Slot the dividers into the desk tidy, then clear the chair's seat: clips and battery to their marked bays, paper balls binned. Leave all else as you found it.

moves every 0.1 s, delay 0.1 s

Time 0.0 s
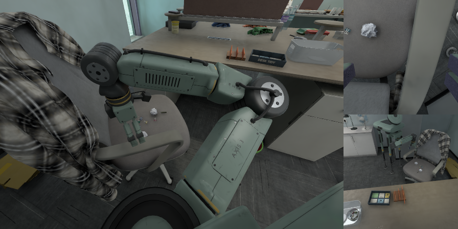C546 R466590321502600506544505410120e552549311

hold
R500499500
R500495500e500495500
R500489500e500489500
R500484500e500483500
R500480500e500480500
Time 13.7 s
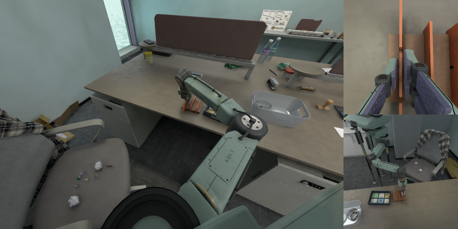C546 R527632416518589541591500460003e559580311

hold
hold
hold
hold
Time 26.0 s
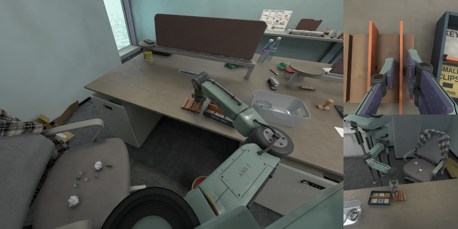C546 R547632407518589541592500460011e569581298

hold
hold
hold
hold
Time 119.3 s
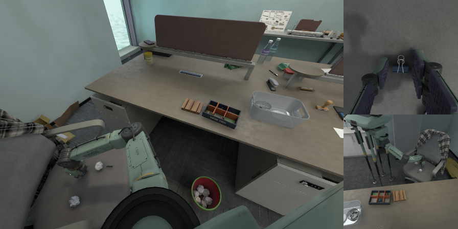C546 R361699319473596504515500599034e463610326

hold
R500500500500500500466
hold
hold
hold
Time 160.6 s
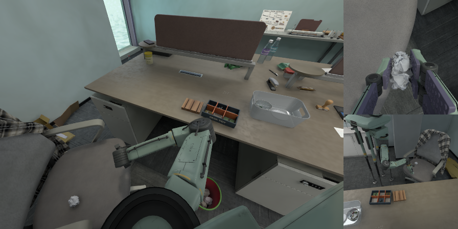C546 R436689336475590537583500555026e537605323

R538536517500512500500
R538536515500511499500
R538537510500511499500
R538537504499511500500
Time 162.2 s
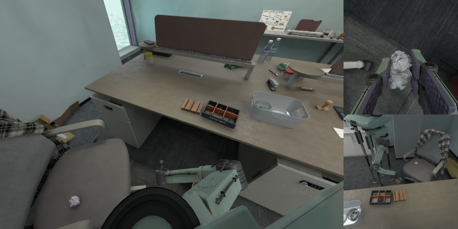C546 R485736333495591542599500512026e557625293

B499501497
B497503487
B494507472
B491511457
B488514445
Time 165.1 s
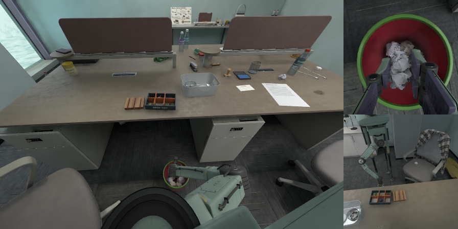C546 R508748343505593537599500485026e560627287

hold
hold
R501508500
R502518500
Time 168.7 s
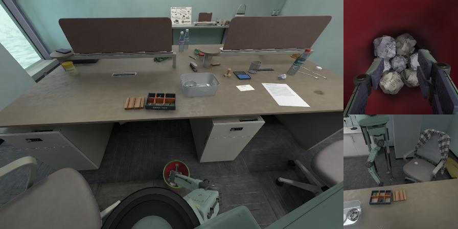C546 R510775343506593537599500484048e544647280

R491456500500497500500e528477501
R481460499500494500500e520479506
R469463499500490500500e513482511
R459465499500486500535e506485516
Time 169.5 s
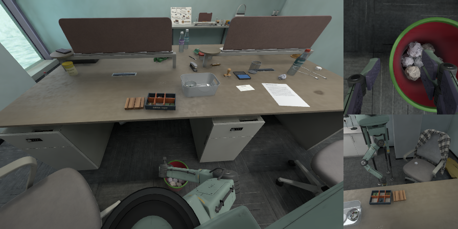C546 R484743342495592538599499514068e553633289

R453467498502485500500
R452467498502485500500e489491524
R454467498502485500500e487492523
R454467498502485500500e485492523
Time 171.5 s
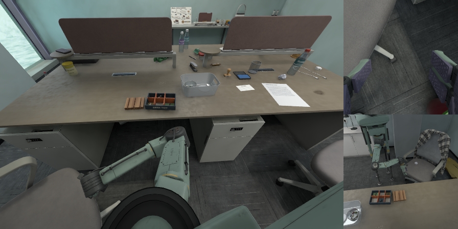C546 R401680294461590519530493595083e503619328

R467496454498486499500e453506498
R466499454498486500500
R465501454497486500500
R465501455497486501500
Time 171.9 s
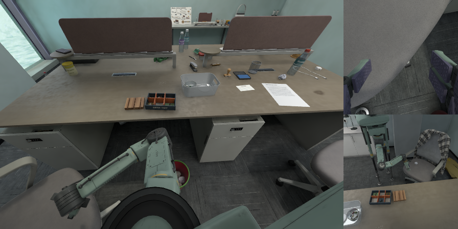C546 R387680275459591508510495599083e482621326

R466501455498486501500
R467500455498486502500
R465500453498486502500e459505482
R466501455498486502500
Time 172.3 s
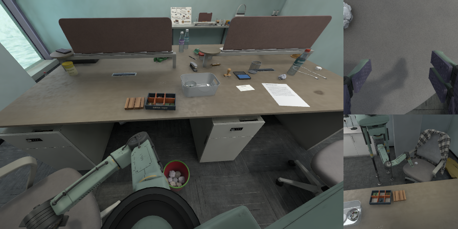C546 R372680256457590497490498599083e463622320

R465501454498486503500
R466500456498486504500
R466500455498486504500
R468500459498487504500
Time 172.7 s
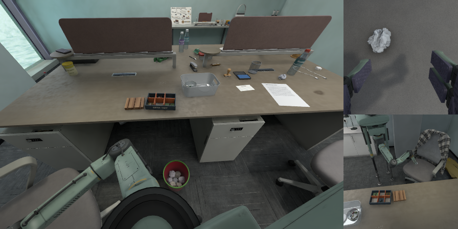C546 R356680234456588485467500594083e447622311

R476500469498491503500
R485500481499494502500
R492499492499497502500
hold
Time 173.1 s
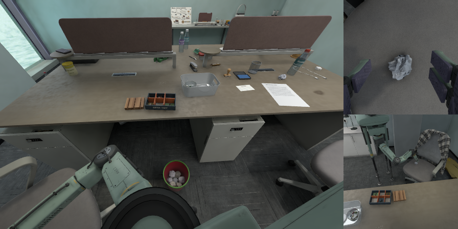C546 R350680226455587480460500592083e439621305

R500500501
hold
R500501500500500500496
R500506501
R500512501
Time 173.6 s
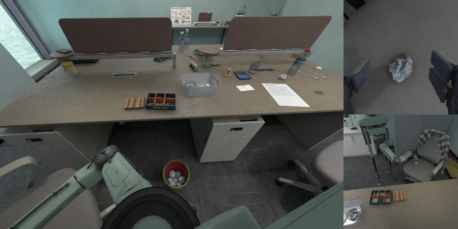C546 R350681226455587480460500592082e439622305

R500520500
R500527500
R500530500
R500528501
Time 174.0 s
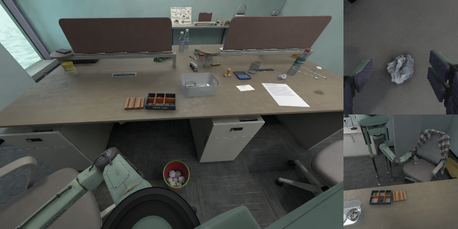C546 R350692227455587480460500592079e441626303

R500521500
R500514500
R500506500
hold
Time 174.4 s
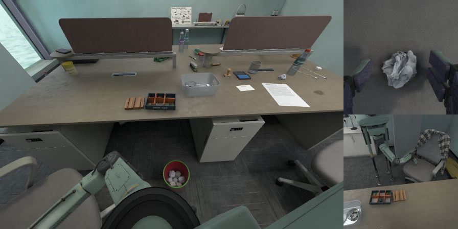C546 R350698227455587480460500592079e442628301

hold
hold
R500500500500500500460
R500500500500500500460
R500500500500500500460
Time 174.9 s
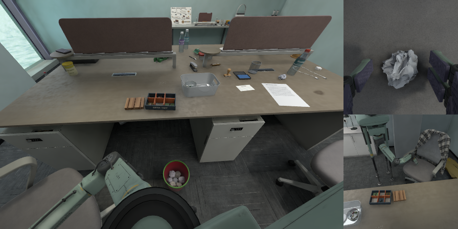C546 R350698227455587480460500592076e442628301

R500500500500500500460
R500500500500500500461
hold
hold
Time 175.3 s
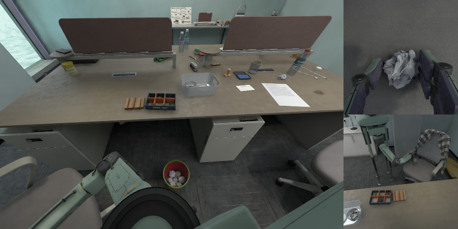C546 R350698227455587480460500592041e442628301

hold
hold
hold
hold
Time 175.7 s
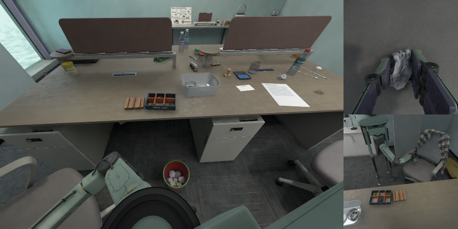C546 R350698227455587480460500592028e442628301

hold
R500494500
R500486500
R501475501500501500500
R503468504
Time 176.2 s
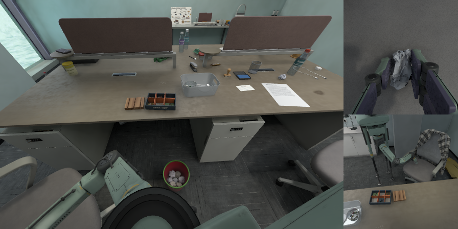C546 R351692227455587480460500592028e441626303

R510471514501504499500
R518479524501507498500
R526489535501511497500
R531496543502513496500
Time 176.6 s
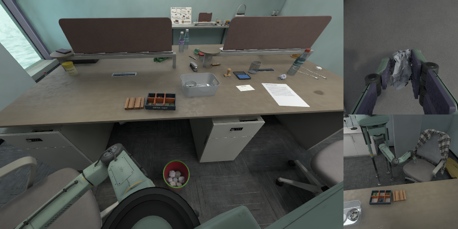C546 R358683236455588486470500595028e447623311

R534500545502513497500
R535501547502514497500
R535501546502514497500e542503519
R535500547502515497500
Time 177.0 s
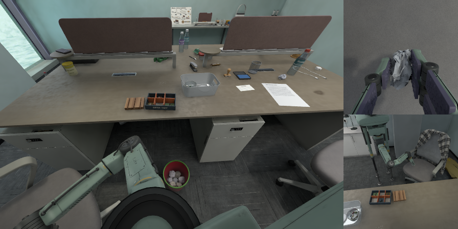C546 R372682255456590497489498599028e464624320

R535500546502515498500
R536500547502514499500
R535500546502514499500
R535500547503515499500
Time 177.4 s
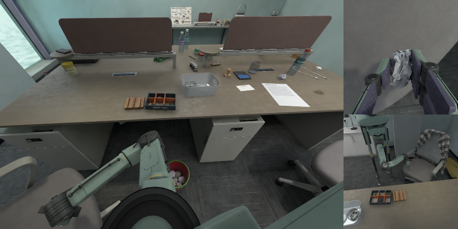C546 R387682275458590508509496599028e483622326

R534501546503515499500e545496506
R534502545502514500500e547496503
R533505547502515500500e547495501
R532510546501515500500e544496497
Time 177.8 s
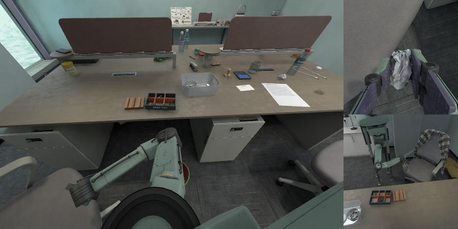C546 R401683294461590519530493595028e503620328

R529517543500515500500
R530522544500516500500
R531524542500516500500
R533524540500517500500
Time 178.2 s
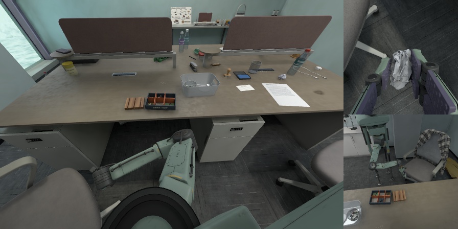C546 R414691312465590527551493586028e519620324

R535524539499517501500e534505484
R536524536499516501500e532506482
R540525536500517500500e531505482
R540524531500516500500e528504482
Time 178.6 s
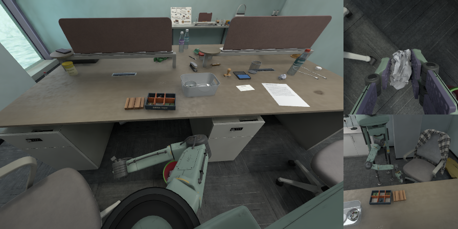C546 R429701328472590534570495571028e533622317

R542524529500516501500e527505480
R544525527499516501500e526505479
R545525520499516500500e524505478
R548526514498517500500e524505476
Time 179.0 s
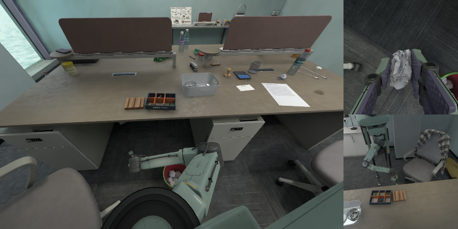C546 R450713340481590539587497550028e544624308

R548526508498516501500e523505475
R550528505497516500500e522506473
R549528502497516500500
R549528502497516500500
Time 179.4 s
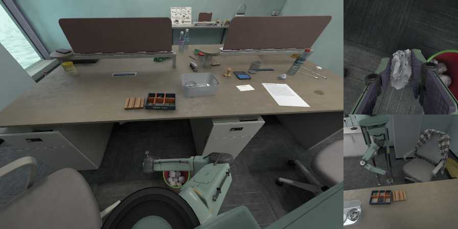C546 R468724342488591539595499531028e553626297

R550528502498516500500
R550529502498517500500e513508474
R549528502499517500500e511509473
R550528502499516500500e508509475
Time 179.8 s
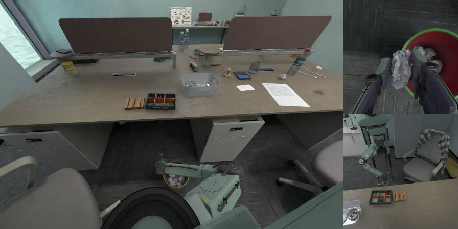C546 R489736342497592538600500507028e559628287

R548527503499516500500
R545526502500515500500
R534519501500511500500
R522512501500507500500
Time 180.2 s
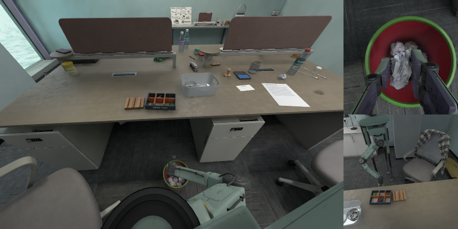C546 R508746343505593537599500487028e561631279

R511505501500504500500
hold
R500500500
hold
hold
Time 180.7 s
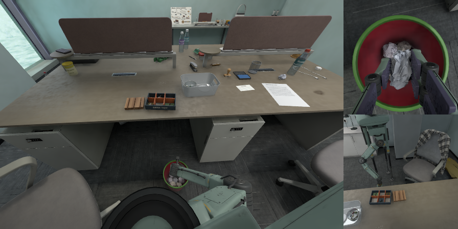C546 R510748343506593537599500483028e561632278

hold
R500507500
R500517500
R499532500e483520499
R500542500e476526499
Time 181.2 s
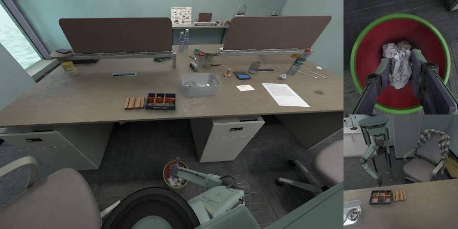C546 R510752344506593537599500484028e557636278

R499546500e472527500
R500544500e471525501
R500543499e470524502
R500539500e470521502
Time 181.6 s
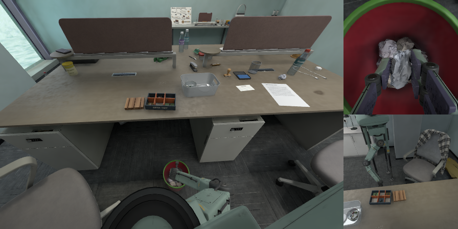C546 R510772344506593537599500484028e545647279

R500537500e467521503
R500534500e466519503
R500525500
R500517499
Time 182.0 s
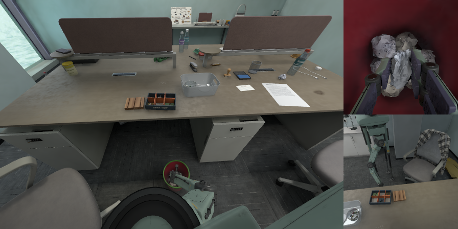C546 R510787344506593537599500484028e531654280

R500508499
hold
hold
hold
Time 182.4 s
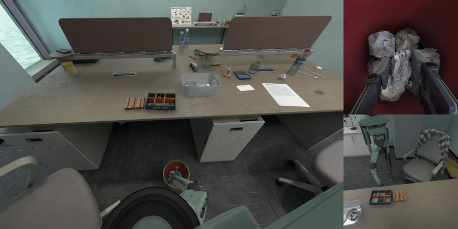C546 R510790343506593537599500483028e529655280

hold
R500500501500500500522
hold
hold
hold
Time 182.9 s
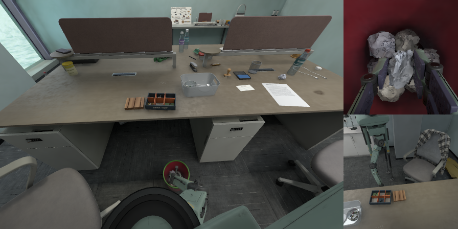C546 R510790344506593537599500484042e529655281

hold
hold
hold
hold
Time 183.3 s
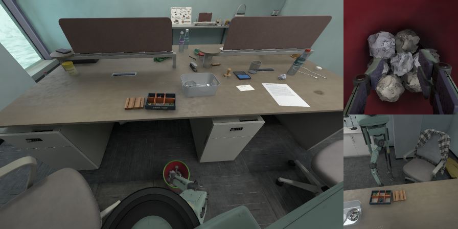C546 R510790344506593537599500483050e529655281

R500494500500500500540
R500486500
R501473500
R500463500
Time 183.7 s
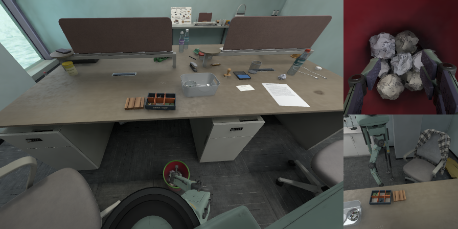C546 R510784344506593537599500483066e536652280

R500456500
R500452500e537475496
R500452500e533474496
R500452500e530474498
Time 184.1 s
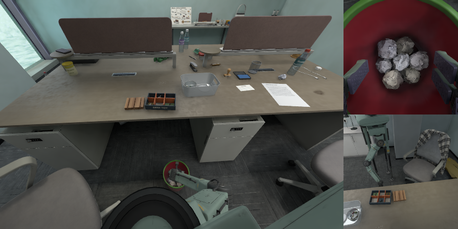C546 R510764344506593537599500483090e551642278

R500454500e526475500
R500458500e522477500
R500469501e515482501
R499481501e508489501
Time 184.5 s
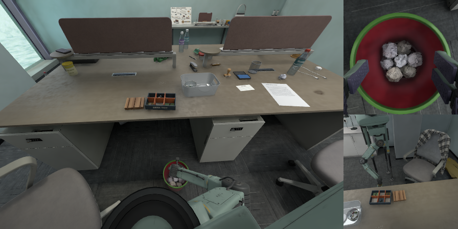C546 R510746343506593537599500483090e561632277

R499491501e503495501
Re501498500
hold
hold
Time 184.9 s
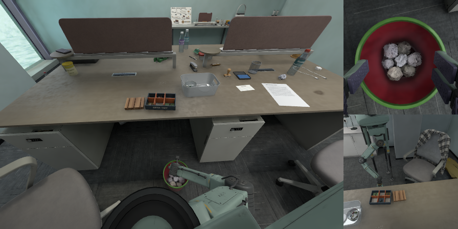C546 R510745343506593537599500483090e562631278

hold
hold
hold
hold
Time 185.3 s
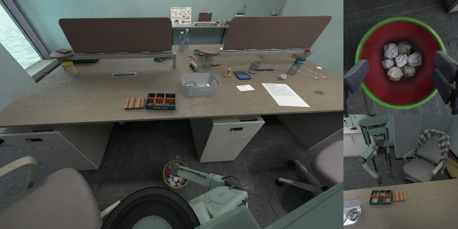C546 R510745343506593537599500483090e562631278

hold
hold
